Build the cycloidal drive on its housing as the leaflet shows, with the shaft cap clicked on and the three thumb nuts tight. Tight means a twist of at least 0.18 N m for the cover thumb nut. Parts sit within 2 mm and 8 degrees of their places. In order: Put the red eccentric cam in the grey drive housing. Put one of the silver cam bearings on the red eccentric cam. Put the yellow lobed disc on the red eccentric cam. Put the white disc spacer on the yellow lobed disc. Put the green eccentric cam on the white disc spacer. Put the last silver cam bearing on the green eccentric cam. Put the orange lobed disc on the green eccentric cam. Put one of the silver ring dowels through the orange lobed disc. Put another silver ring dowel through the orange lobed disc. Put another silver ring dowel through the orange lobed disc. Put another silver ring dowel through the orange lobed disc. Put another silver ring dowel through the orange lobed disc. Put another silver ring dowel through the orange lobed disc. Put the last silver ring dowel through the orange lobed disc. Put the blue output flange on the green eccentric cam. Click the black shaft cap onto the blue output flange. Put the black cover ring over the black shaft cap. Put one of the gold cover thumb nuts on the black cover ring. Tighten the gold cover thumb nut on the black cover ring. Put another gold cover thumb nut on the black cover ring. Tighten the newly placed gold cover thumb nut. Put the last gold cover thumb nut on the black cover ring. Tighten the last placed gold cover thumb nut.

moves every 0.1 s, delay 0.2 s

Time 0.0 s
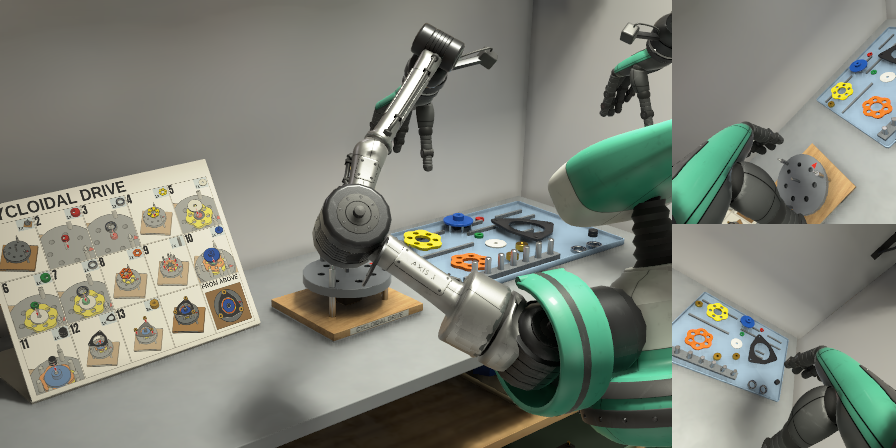C519 R631607714500600500459500591096t515488623i521606624m504606625r487607622l472604602e702615671 L531611669500600500541500409096t515512623i521394624m504394625r487393622l472396602e505614588

hold
R501497499 L501496499
R501490498e498496502 L501490498e500499507
R502482496501500500500e497490502 L501482497501500501500e500496509
R501475496e497483500 L502476496e502489508
R501473497501500500500e496479499 L502473496e504485508
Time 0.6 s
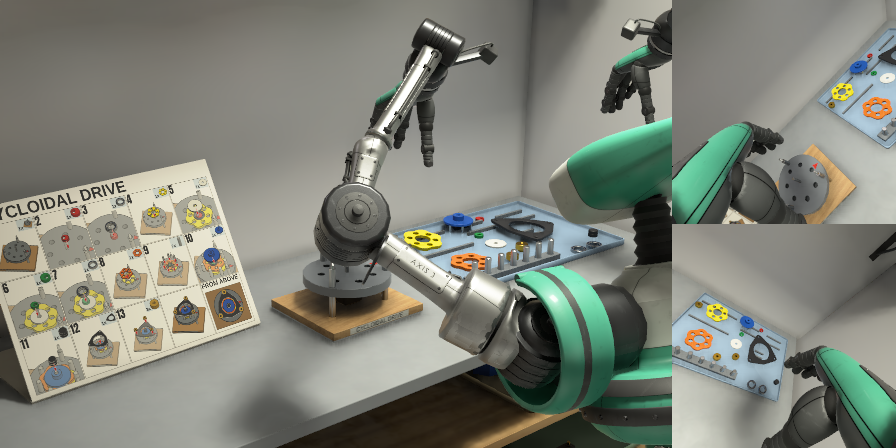C519 R631603713500600500459500591096t515488623i521606624m504606625r487607622l472604602e701613671 L531607668499600501541501409096t515512623i521394624m504394625r487393622l472396602e505613590

R500472499e497476497 L501472499e505482505
R500475500e499476496 L500476501500500500500e505481502
R500477500e499476495 L499478501e505481501
R500480500e500479495 L500480500e504482499
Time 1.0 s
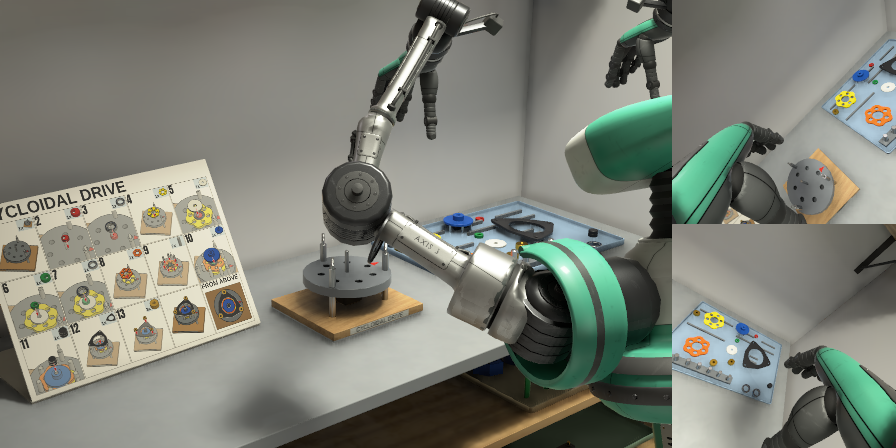C519 R632591712500600501459499591096t515488623i521606624m504606625r487607622l472604602e699603670 L532595667499600501541502409096t515512623i521394624m504394625r487393622l472396602e508605592

R500481501e500480496 L500481500e504484500
R500480501e500479495 L500480500e504483500
R500480500e500479495 L500480501e505483500
R500482500e499481496 L500482500e505485501
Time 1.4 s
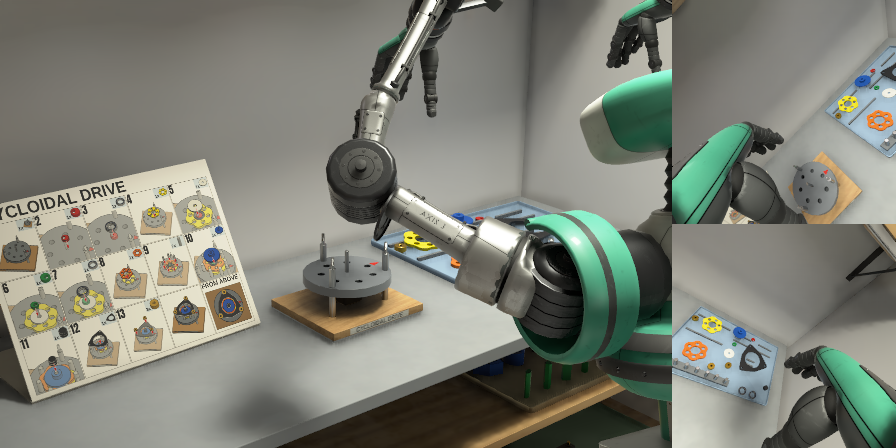C519 R632582713500600501459499591096t515488623i521606624m504606625r487607622l472604602e699593668 L532586667499600501541502409096t515512623i521394624m504394625r487393622l472396602e510597592

R499483501e499482497 L500483501e505486501
R499482502e499480496 L499483501e505485501
R500482501e499480496 L499483501e505485502
R500485501499500500500e499483497 L499485501499500500500e506488504
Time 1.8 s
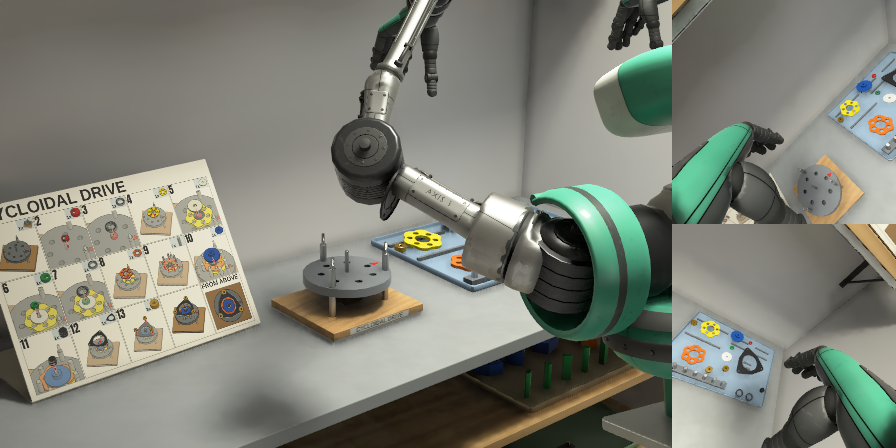C519 R631575713500600501458499591096t515488623i521606624m504606625r487607622l472604602e698585666 L532578668499600501541502409096t515512623i521394624m504394625r487393622l472396602e512591593

R499488502e500484497 L500488502e505490503
Re501491499 L500494502e504497504
R499500502 L499500502e502503504
Le501503503
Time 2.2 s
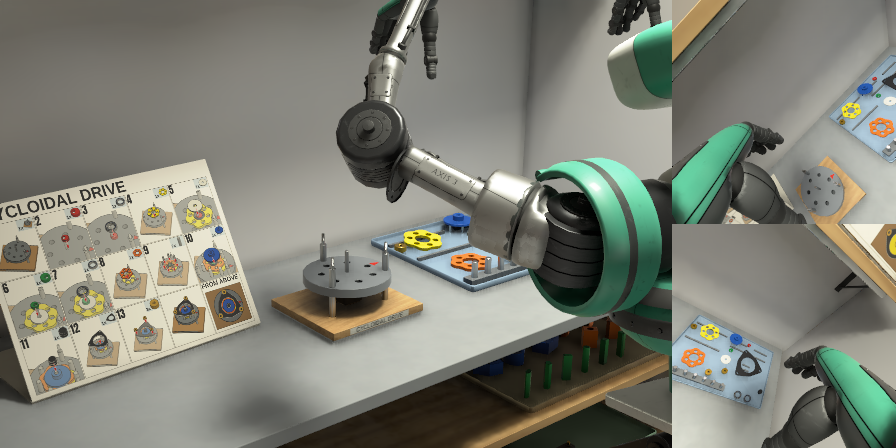C519 R631570714500600500458500591096t515488623i521606624m504606625r487607622l472604602e698579665 L531574668499600501541501409096t515512623i521394624m504394625r487393622l472396602e514587594

hold
hold
R500497498500500500500 L501497499500500500500
R501498498m500499500
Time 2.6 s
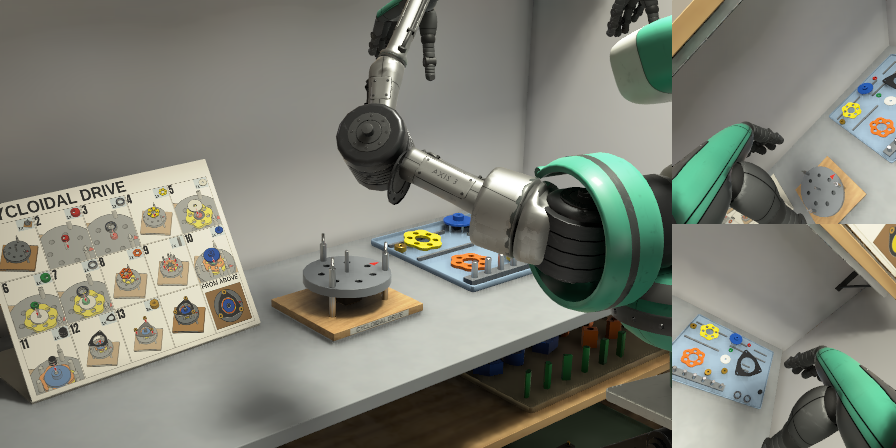C519 R631570714500600500458500591096t515488623i521606624m504606625r487607622l472604602e698579665 L531574669499600500541501409096t515512623i521394624m504394625r487393622l472396602e514588595

Ri498500500m500485500r500492501l500499501
Ri496500500m500453485r500462496l502480507
Ri495500500m501444465r502437471l505448499
Ri496500500m502456453r502445450l507437472
